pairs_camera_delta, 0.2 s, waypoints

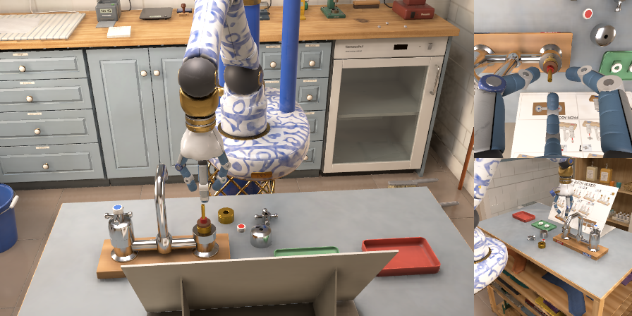R -69 65 1062, 1 86 51, 89 22 -39, 39, tips 0 -28 147, 24 14 147, -24 14 147. Base. Camera 1616, -1 -86 -51

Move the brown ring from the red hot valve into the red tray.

position x=-4 y=+19 z=-4 rotation rx=-0.4 ry=-0.1 rz=+0.1 grip=+1 thumb thumb_x=+0 thumb_y=+0 thumb_z=+0 index index_x=+0 index_y=+0 index_z=+0 middle middle_x=+0 middle_y=+1 middle_z=+0 | base forward=+0 left=+0 turn_left=+0.0
